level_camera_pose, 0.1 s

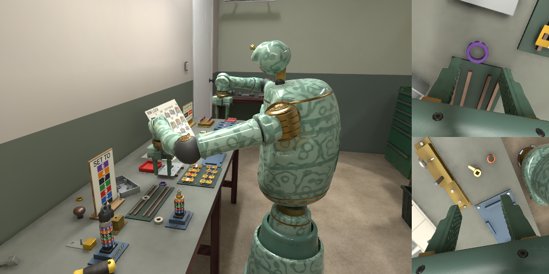R 96 359 1526, 0 100 0, 88 0 -48, 50. L -185 496 1057, 2 100 0, 98 -2 -20, 49. Base. Camera 558, 0 30 95, 100 0 0
R524590632500600500588500452050 L454624514502600500598498480049 B500500500

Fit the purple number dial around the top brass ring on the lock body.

R524590631 L453626514502600501598499478049
